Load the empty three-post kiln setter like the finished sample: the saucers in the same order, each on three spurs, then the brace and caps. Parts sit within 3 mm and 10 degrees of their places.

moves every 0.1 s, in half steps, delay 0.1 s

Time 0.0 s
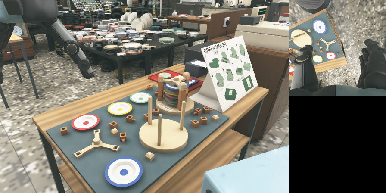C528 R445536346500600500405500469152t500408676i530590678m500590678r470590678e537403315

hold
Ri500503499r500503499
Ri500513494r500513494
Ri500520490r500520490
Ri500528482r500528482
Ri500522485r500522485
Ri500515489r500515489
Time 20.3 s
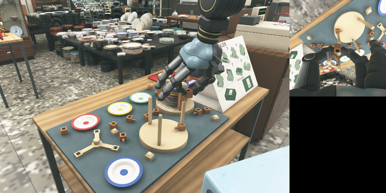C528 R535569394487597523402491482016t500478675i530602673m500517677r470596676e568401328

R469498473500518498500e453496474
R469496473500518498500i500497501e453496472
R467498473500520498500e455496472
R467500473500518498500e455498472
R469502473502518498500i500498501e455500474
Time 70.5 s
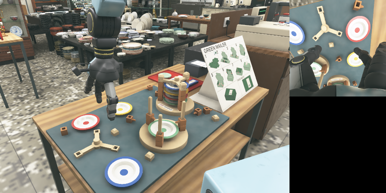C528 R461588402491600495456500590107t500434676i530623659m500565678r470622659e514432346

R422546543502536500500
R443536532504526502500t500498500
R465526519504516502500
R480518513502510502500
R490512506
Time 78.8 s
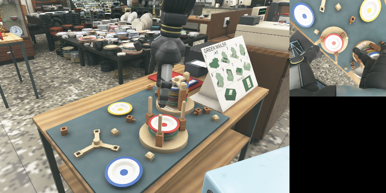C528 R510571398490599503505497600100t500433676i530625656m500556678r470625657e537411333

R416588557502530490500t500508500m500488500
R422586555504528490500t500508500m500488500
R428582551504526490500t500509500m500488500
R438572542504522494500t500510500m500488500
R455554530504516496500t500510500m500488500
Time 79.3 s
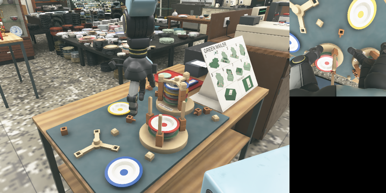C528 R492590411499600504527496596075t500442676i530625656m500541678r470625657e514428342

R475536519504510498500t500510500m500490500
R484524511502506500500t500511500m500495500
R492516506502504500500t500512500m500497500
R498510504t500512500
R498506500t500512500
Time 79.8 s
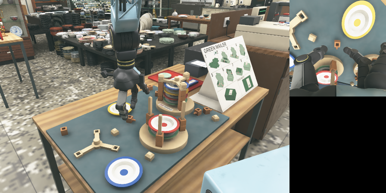C528 R485599416502600505536494593048t500457676i530625656m500528678r470625657e504439344

Rt500501500i500500501m500498500
Rt500503499i500498502m500492498r500498502
Rt500502500i500500501m500499500r500500499
Rt500505500m500501500
Rt500505500
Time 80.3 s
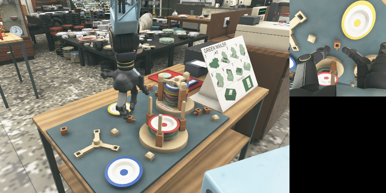C528 R485600416502600506536494593035t500465676i530624658m500523677r470624658e504439344

R500508500t500501500m500501500r500503498
R500518500t500504499i500497503m500492498r500502498
R500528500t500502500i500499500m500498500r500504496
R500532500t500506500m500497501
R502530500t500508500i500501499m500498501
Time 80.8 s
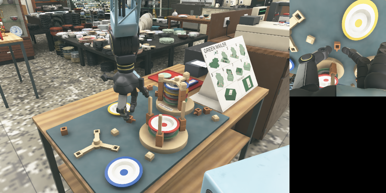C528 R484604416502600506536494593029t500470676i530623659m500522677r470623658e502442347

R502526500t500510500m500497501
R500514502t500505500m500495500
Rt500504500m500495500
R500500500t500502499m500495498
Rt500507497i500499501m500487495r500495504
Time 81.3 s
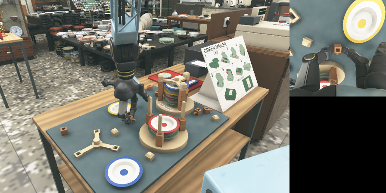C528 R484608416502600506536494593019t500478676i530623659m500520679r470624657e502445348

Rt500513495i500495504m500480491r500493506
Rt500514495i500491507m500479491r500492506
R502486500i500491507r500492506
R502468498i500492506r500492506
R506438492500492500500i500492505r500492505
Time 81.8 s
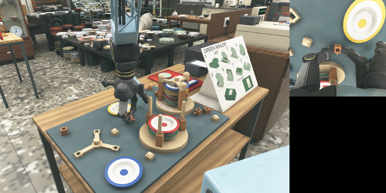C528 R485608416502600506536494593016t500479675i530615665m500518677r470616663e502444348

R511414484498480500500i500492505r500492505
R521408469498464500500i500493504r500492505
R530416457498450500500i500492504r500492505
R536438447498440498500i500493504r500492504
R538454445496436498500i500494503r500492504
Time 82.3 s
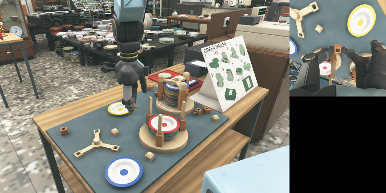C528 R489587409500600506509494599016t500479675i530603673m500518677r470604672e516425339

R538466445496436498500i500494503r500493504
R538470447498436500500
R538470447498436500500
R538470447498436500500
R536472447498438500500
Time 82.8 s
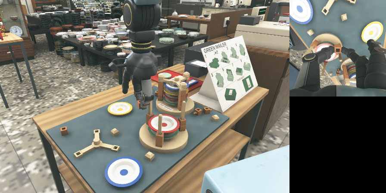C528 R499579395498600505455495589016t500479675i530596676m500518677r470596676e532413334

R536472445498438500500
R538472445498438500500
R538472447500438500500
R534476451500444502500
R527482459500452502500
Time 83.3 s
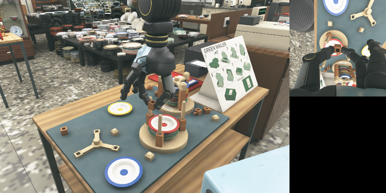C528 R508572381496600504415494552016t500479675i530596676m500518677r470595676e547404328

R519490471500466500500
R513496479500476500500
R508502488498486500500
R506508494
R502510500
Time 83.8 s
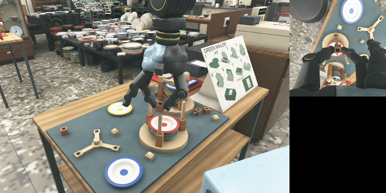C528 R512570375494600503405494530016t500479675i530596676m500518677r470595676e552403326

R498508500
hold
hold
hold
R502506500
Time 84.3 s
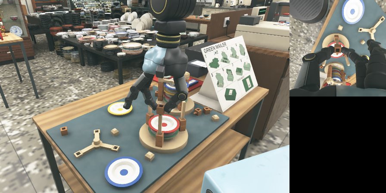C528 R511572375494600502405494530016t500479675i530596676m500518677r470595676e552403327

R502514502
R502524502
R500530502
R500546500
R500560500t500510496i500499500m500484494r500499500
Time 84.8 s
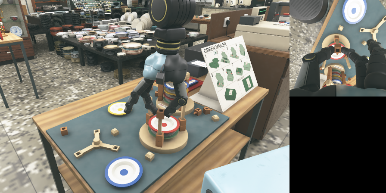C528 R512578375494600502405494530016t500479675i530596676m500518677r470595676e549406333

R500568500t500503499m500495498r500499500
R500562500t500499500i500501500m500501500r500501500
R500544500i500501500r500501500
R502526500t500499500
R500510500t500499500m500500499
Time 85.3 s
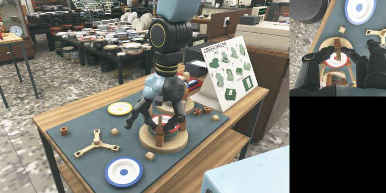C528 R511591376495600502405494530020t500478675i530596676m500521678r470596676e542414342

Rt500497500m500502500
Rt500494500i500509495m500506500r500509495
Rt500493500i500517490m500506500r500517490
Rt500496500i500522486m500504500r500517490
R502490500r500516489
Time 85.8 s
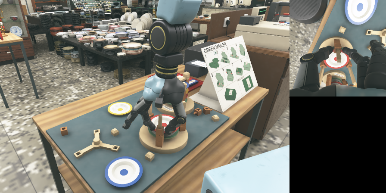C528 R512592375494600502405494530032t500471676i530610668m500526678r470609669e542415343

R502476500i500513490r500514490
R500446500r500511491
R498412500i500506495r500507494
R484398503500496500500m500501500
R462410509500492500500
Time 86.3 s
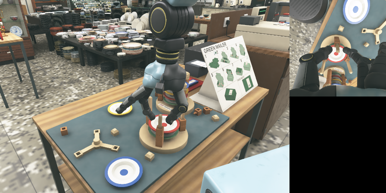C528 R511576375494600503405494529032t500471676i530624658m500526678r470620661e549406331

R431450519498484498500r500503497
R399494528498478498500r500503497
R379528530500472498500r500503497
R369542533500472500500r500503497
R369546531500470502500r500503497e418562553
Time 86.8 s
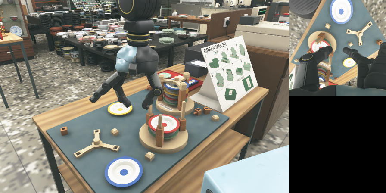C528 R486574382495600501401495511033t500471676i530624657m500527678r470617663e539411336

R371548533500470502500r500503497e420566549
R371548533502470502500r500504496e422570547
R371548533502472502500
R371546533502472502500r500506495
R371548533502472502500
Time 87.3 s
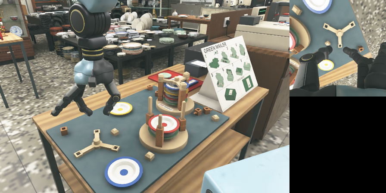C528 R454586390495600499401495486033t500471676i530624657m500527678r470616665e520429348

R375548531502472502500
R385548528502474504500r500505496
R407542525502478504500r500505496
R433534518500484502500r500505496
R456524512500490502500r500505496
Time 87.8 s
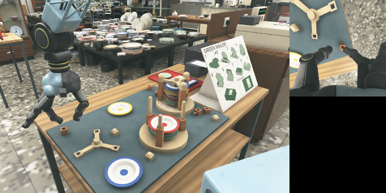C528 R430596397495600499406495467033t500471676i530624657m500527678r470621661e507446355

R474516507
R486510505502498502500
R494508500r500502498
hold
hold
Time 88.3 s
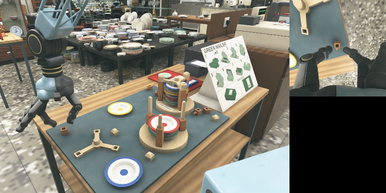C528 R424600398495600499407495463033t500471676i530624657m500527678r470623659e503453357

hold
R500500502
hold
R502502500
R502508500
R502518500500498500500t500501500m500499500r500502498
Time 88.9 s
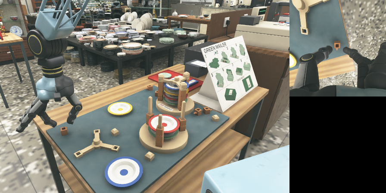C528 R424600398495600499407495463033t500471676i530624657m500527678r470623659e503454357

R500528502t500505500m500496500
R500534500t500508500m500492500
R500532500t500506500m500494500
R502524498t500503499i500499501m500495498r500502498
R502512500t500500501i500501500m500500501r500503497
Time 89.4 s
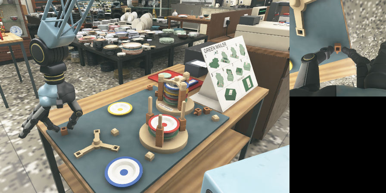C528 R424607398495600499407495463021t500477676i530624657m500521678r470622659e501458358

Rt500503499i500499500m500495499r500502498
R500502500t500508497i500496504m500488496r500499500
Rt500514495i500492507m500479492r500495504
Ri500492506m500480492r500493506
R500496500t500513495i500491507r500494504
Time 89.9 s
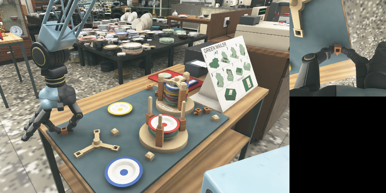C528 R424608398495600499407495463017t500478675i530620661m500519677r470617664e501459359

R500484500i500492506r500495503
R504466500500498502500i500492505r500496503
R520436499500492502500i500496503r500492505
R544412500500486500500
R574408499500474498500i500496502r500497502
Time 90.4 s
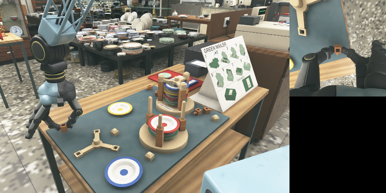C528 R427600398494600499409494459016t500479675i530608670m500518677r470607671e507450358

R600422498500464498500i500499501r500498501
R620442500500456498500
R628454499500452498500i500498501r500499501
R632464497500450498500i500499501r500498501
R632470497500450498500
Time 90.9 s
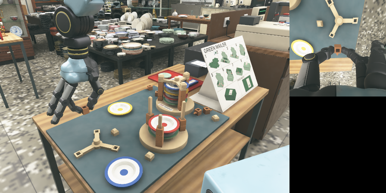C528 R453583397495600499428496431016t500479675i530606672m500518677r470604673e530431358

R634472497500450498500i500499500r500502499
R634472497498452498500i500501499r500500499
R634472499498452498500
R634472499498450498500i500497501r500501499e596460486
R632472499498450498500r500496502e593462481
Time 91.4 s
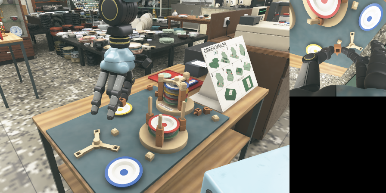C528 R483577396497600498458496409016t500479675i530606671m500518677r470602673e551422357

R628472497498452498500i500495503r500494503e593468479
R626474497498454498500i500495503r500495502e593472477
R622476500498456498500i500495502r500497501e589474475
R612482498498460498500i500498501r500497501e579480477
R602488498498464498500i500499500
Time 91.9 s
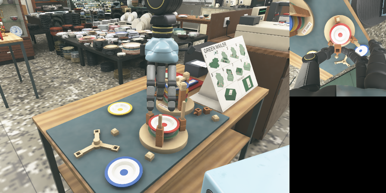C528 R518570396499600496503496400016t500479675i530598675m500518677r470597675e578412350

R578498499498470498500i500497501
R554504500500480498500i500497501
R528512499500490500500
R512514500500496500500
R502512500
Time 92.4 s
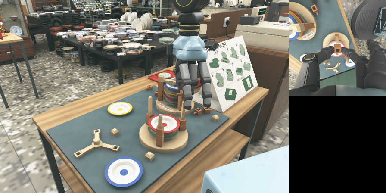C528 R533570395500600496521496402016t500479675i530595676m500518677r470595676e586412348

R498508500
hold
hold
hold
hold
